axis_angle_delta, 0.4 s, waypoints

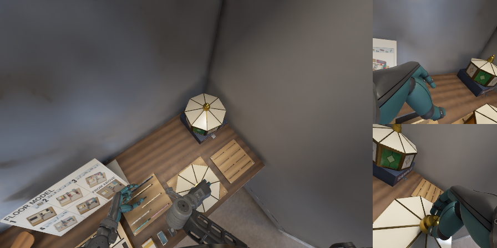R 188 -63 955, 2 -3 -100, 44 -90 4, 24, tips 12 27 124, 24 67 125, 6 65 124, -10 40 60. L 200 217 988, 27 -69 -67, -93 -36 0, 32, tips 15 -14 124, 15 -79 126, 6 -44 74, -10 -40 66. Base. Head -7 69. Camera 216 -6 1739, 36 -4 -93, -12 -99 0

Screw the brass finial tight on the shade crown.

right position: 0.1 -0.2 0.1; rotation: 0.00 -0.01 1.00 52.2; gripper: 4.0; thumb: 0.3 -0.5 0.0; index: 0.0 0.8 0.1; middle: 0.0 0.8 0.1; ring: 0.0 0.0 0.6
left position: 0.0 -0.1 0.0; rotation: -0.89 0.32 -0.31 0.1; gripper: 3.2; thumb: 0.0 0.0 0.0; index: 0.0 0.0 0.0; middle: 0.0 0.0 0.0; ring: 0.0 0.0 0.0
base: 0.0 0.0 0.0
